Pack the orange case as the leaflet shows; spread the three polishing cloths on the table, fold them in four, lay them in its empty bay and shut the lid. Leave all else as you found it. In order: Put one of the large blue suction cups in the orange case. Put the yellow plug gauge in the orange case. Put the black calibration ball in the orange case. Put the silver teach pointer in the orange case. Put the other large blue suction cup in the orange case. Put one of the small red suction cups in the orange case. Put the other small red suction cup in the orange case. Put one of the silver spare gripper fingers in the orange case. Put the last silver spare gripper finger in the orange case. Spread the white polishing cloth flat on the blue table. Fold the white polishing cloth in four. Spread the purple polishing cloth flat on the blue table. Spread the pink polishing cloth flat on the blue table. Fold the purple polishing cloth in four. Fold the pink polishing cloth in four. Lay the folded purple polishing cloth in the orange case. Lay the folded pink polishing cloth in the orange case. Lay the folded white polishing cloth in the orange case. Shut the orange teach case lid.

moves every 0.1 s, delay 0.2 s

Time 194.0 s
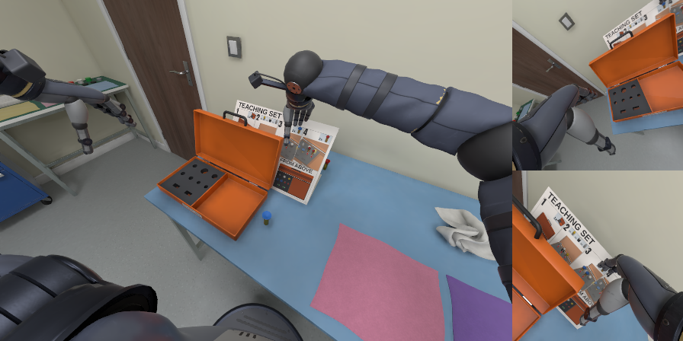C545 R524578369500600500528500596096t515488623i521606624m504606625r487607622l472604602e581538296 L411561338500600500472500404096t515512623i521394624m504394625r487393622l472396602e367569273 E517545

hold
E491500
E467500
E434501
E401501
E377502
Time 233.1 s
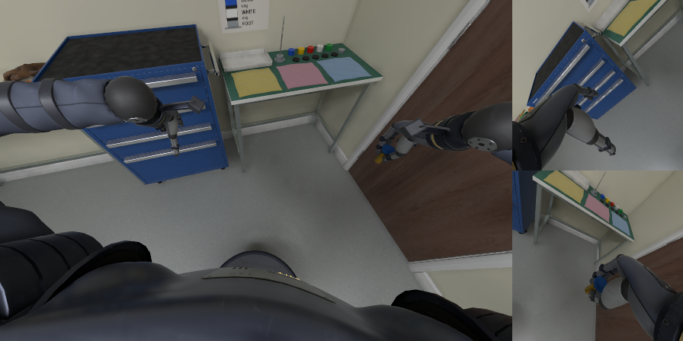C557 R588598326500600500507500600010t515531624i525557626m506555625r490543556l478542551e636551240 L438598341490600498520500402096t515512623i524395624m506394625r490459566l479461560e371541283 E509557

B525498423
B526498422
L500499500 B527498420
B528498418
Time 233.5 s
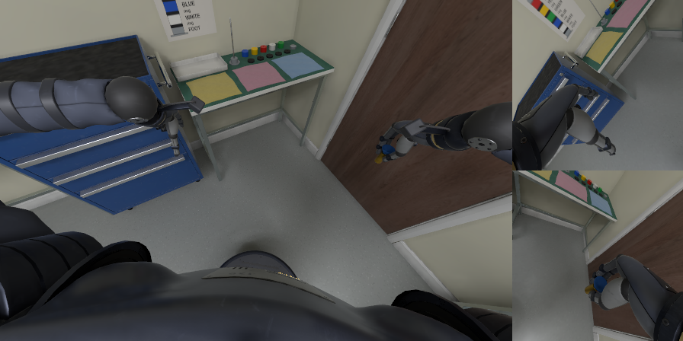C558 R588598326500600500507500600010t515531624i525557626m506555625r490543556l478542551e636551240 L439599341490599498520500402096t515512623i524395624m506394625r490459566l479461560e371541283 E509557

B528498416
L501500500 B529498415
B529497413
B529497412
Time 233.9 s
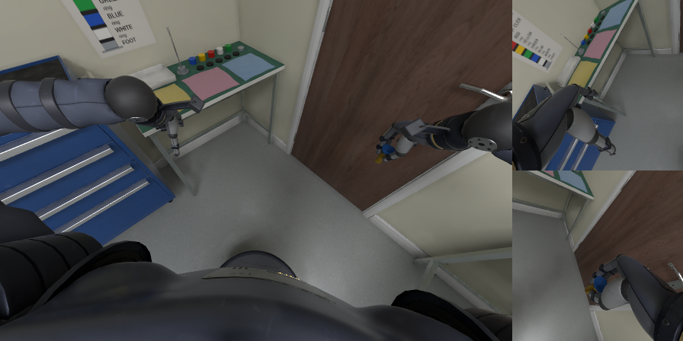C558 R588598326500600500507500600010t515531624i525557626m506555625r490543556l478542551e636551241 L439598341490599498520500402096t515512623i524395624m506394625r490459566l479461560e371541282 E509557

B529497412
B530497413
B530497412
B530497412
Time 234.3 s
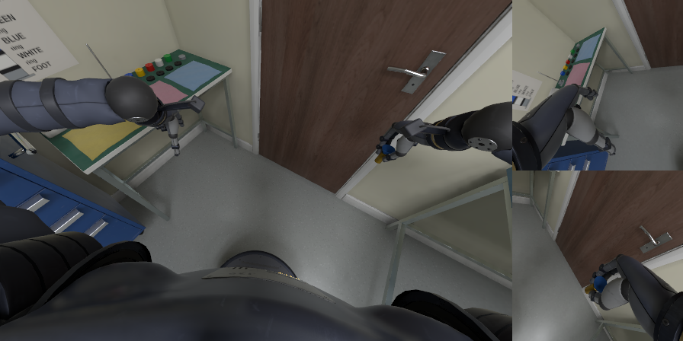C557 R588598326500600500507500600010t515531624i525557626m506555625r490543556l478542551e636551241 L439598341490599498520500402096t515512623i524395624m506394625r490459566l479461560e371541282 E509557

B530497412
B531497412
B530497413
B530497413
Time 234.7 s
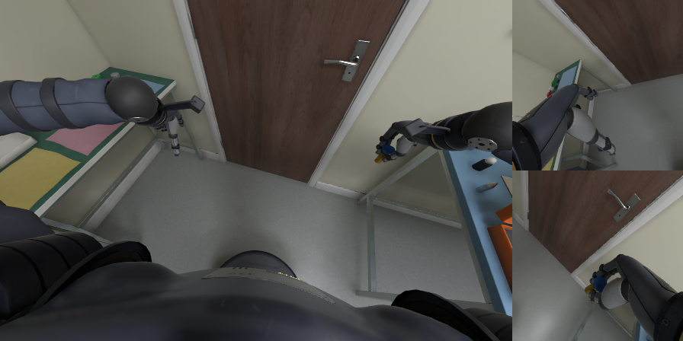C558 R588598326500600500507500600010t515531624i525557626m506555625r490543556l478542551e636551241 L439598341490599498520500402096t515512623i524395624m506394625r490459566l479461560e371541282 E509557

B529497414
B529497415
B529497416
B528497417
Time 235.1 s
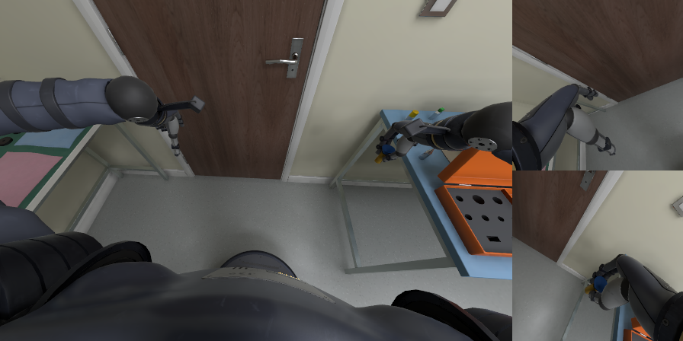C558 R588598326500600500507500600010t515531624i525557626m506555625r490543556l478542551e636551241 L439599341490599498520500402096t515512623i524395624m506394625r490459566l479461560e371541282 E509557

B527497419
B527497421
B527497423
B526497425
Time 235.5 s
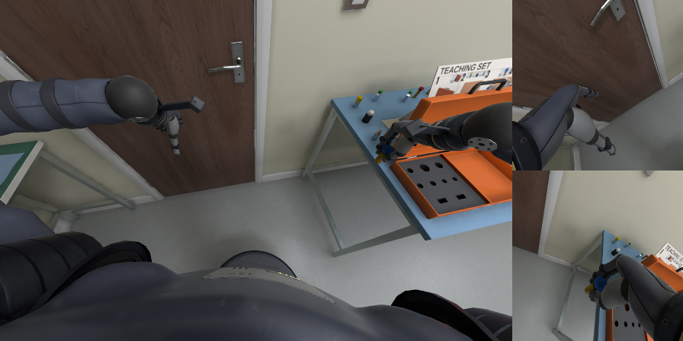C558 R588598326500600500507500600010t515531624i525557626m506555625r490543556l478542551e636551240 L439598341490599498520500402096t515512623i524395624m506394625r490459566l479461560e371541283 E509557

B525498428
B524498431
B523498432
B522498433
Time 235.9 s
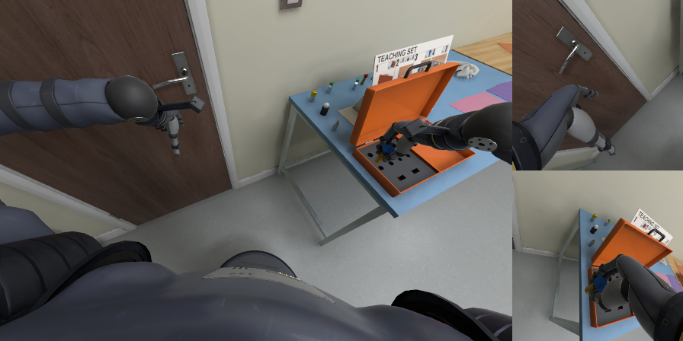C558 R588598326500600500507500600010t515531624i525557626m506555625r490543556l478542551e636551240 L439598341490599498520500402096t515512623i524395624m506394625r490459566l479461560e371541283 E509557

B521498437
B520498441
B519498444
L499500499 B517498448
